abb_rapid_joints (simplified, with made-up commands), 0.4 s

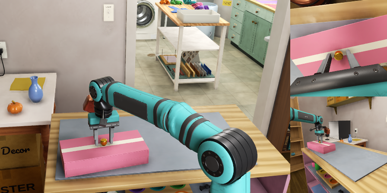R joints -38 8 89 0 83 22, 591 420 95, 0 0 -100, -28 96 0, 47. Base. Camera -559 338 852, 90 -5 -44, -4 -100 4
MoveAbsJ [-38.4,7.5,89.5,-0.1,82.6,22.2], v10, fine, tool0;
g_MoveTo 46.7;
Set_base [0.0,0.0,0.0];

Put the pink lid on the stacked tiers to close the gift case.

MoveAbsJ [-38.5,7.6,83.4,-0.1,88.7,22.2], v100, fine, tool0;
g_MoveTo 70.1;
Set_base [-0.2,-0.1,0.0];
